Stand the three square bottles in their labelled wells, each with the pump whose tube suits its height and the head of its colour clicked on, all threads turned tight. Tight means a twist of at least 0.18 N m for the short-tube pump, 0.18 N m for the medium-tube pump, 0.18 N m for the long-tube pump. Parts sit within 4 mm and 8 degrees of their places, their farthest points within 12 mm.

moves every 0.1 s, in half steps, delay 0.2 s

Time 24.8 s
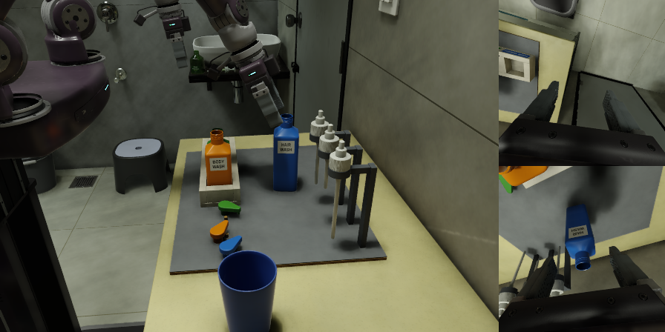C528 R518581457541591497509500600086e451479437 L452568545514599502483500599073e412454519

R524554496
R518540495
R511524496
R504512497
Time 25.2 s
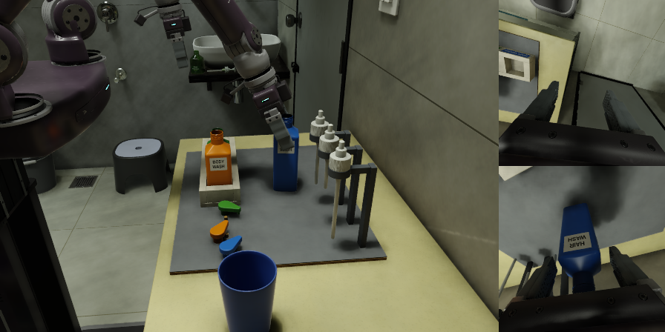C528 R523593457541591496509501600086e458489439 L452568545514599502483500599073e412454519

R499504497
hold
hold
R498498499500498500469
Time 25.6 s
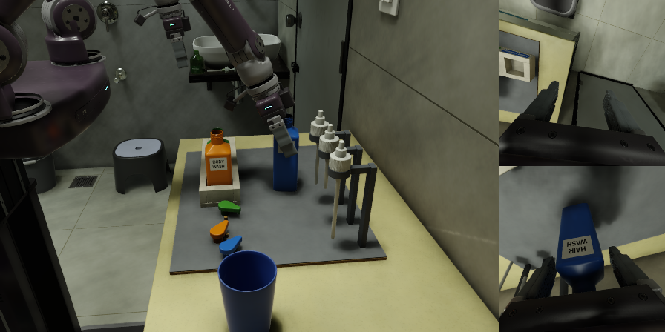C528 R524595457541591496508501600086e458490439 L452568545514599502483500599073e412454519

hold
hold
hold
R499494497
R498472499500500500493
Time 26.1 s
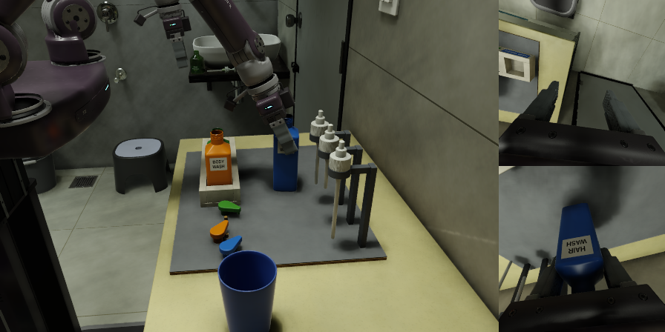C528 R524595457541591496508501600060e458490439 L452568545513599502483500599073e412454519

R496448505500500500504
R489436523500498500500
R484434543500496500500
R479450567500494500500
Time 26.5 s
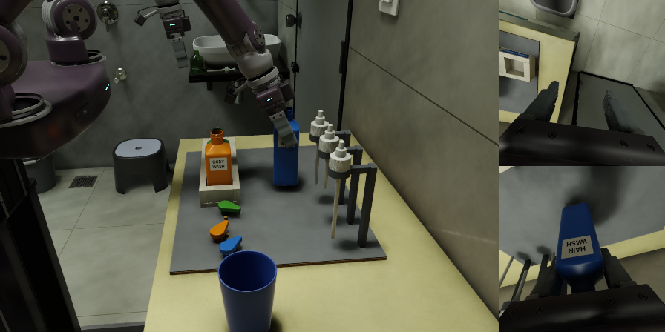C528 R524588458542591496507501600060e455484439 L452568545513599502483500599073e412454519

R473470585502494501500
R464482589502492501500
R455490585500492500500
R440492575500494500500
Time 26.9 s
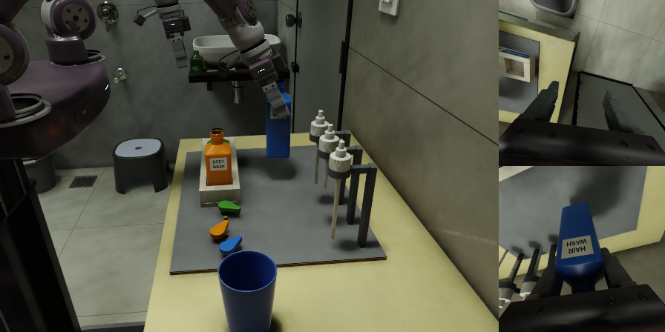C528 R519578474542591498503501600060e450481446 L452568545513599503483500599073e412454519

R426490562502494501500
R412490545502492501500
R405494528500492500500
R406498520500494500500
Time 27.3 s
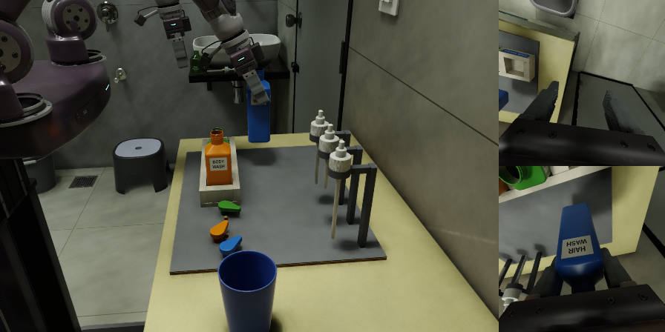C528 R505576490542591500498501600060e441479452 L452568545513599502483500599073e412454519

R413502514501494503500
R434510508
R458518504501498503500
R480514499500498500500
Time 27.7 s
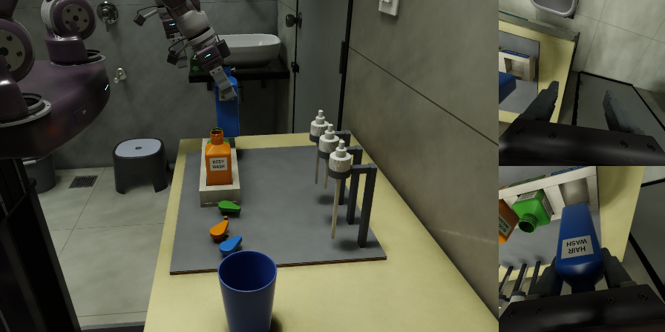C528 R486576494542591502493501600060e431476453 L452568545513599502483500599073e412454519

hold
R499498497
hold
R499500497
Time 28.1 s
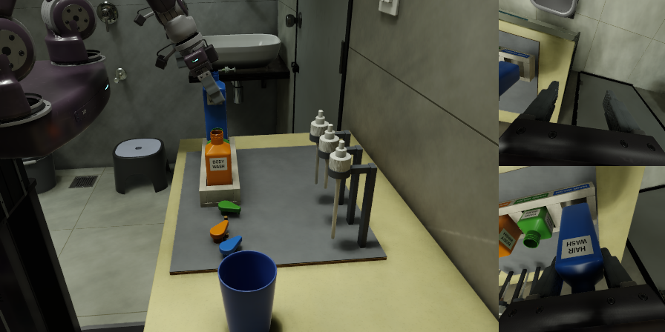C528 R482579495542591503492501600060e430476454 L452568545513599502483500599073e412454519

R502506496
R504514495499500502500
R502528496
R499540497
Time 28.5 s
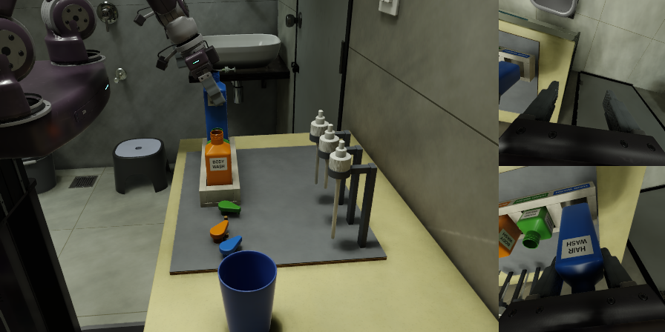C528 R483581495541591502492501600060e431477454 L452568545514599502483500599073e412454519

R499542497
R499540497
R496528498
R496516498
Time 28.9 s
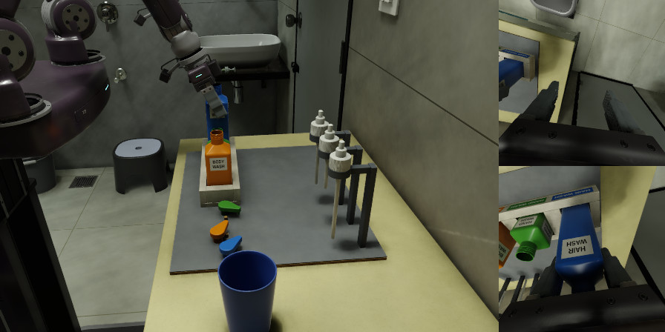C528 R483589494541591502492502600060e433482457 L452568545514599502483500599073e412454519

R497508496
hold
hold
R499500497500500500500
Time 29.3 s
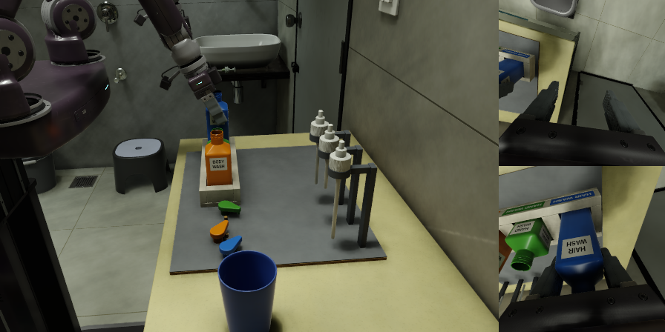C528 R483592494541591502492501600060e434485458 L452568545514599502483500599073e412454519

hold
hold
R499500497500500500513
hold
hold
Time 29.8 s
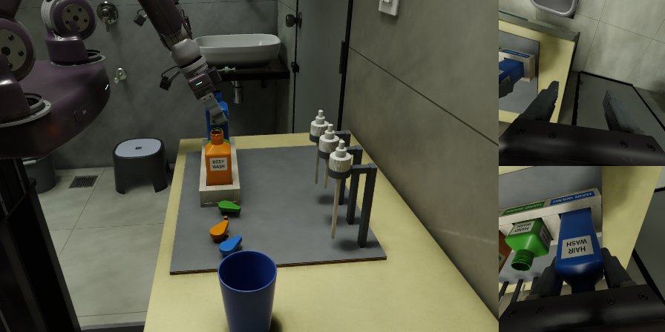C528 R483592494541591502492501600065e434485458 L452568545514599502483500599073e412454519

hold
R496492498
R490470497
R485442495
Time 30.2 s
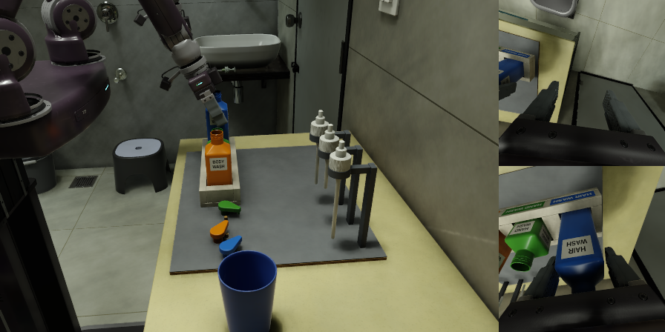C528 R483592494541591502492501600073e434485458 L452568545513599502483500599073e412454519

R482416487
R486402478500500504500
R499406460
R517416442498502504500
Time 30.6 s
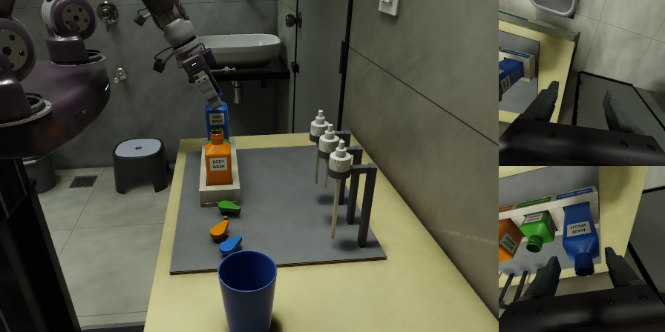C528 R480575492540591503491501600073e429473451 L452568545513599502483500599073e412454519

R537436427498502504500
R550456418499502506483
R557474412
R563486410498500504500
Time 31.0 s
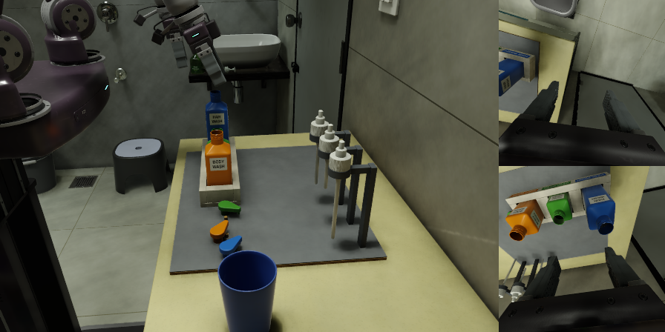C528 R486562480538592503492501600072e427465441 L452568545514599502483500599073e412454519

R563496410498500504500
R565500411498502504500
R565502411498502504500
R565502411498502504500
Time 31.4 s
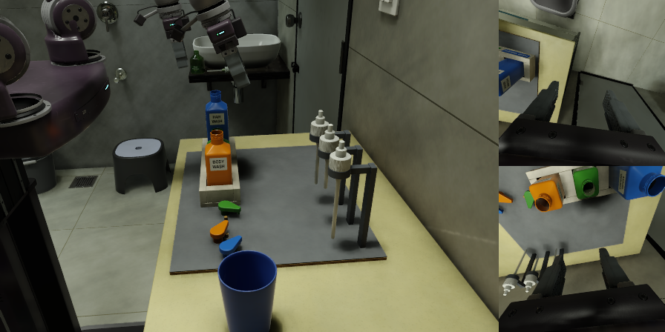C528 R499560462534594503492500600056e432462432 L452568545514599502483500599073e412454519

R565500409
R565500409499500502500
R563502410498500504500
R562502412498502504500
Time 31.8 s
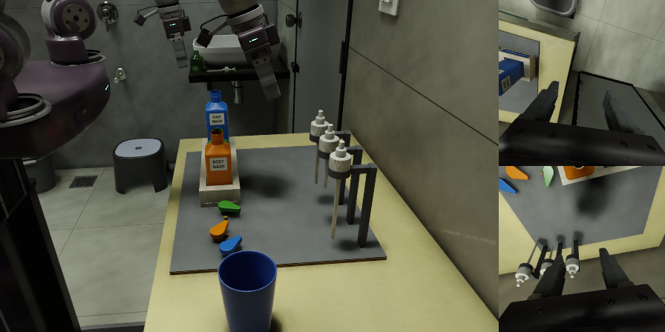C528 R514560443531595502493500600056e441464425 L452568545514599502483500599073e412454519

R563506415
R559508422497502501500
R546514440497500501500
R532520462499500502500
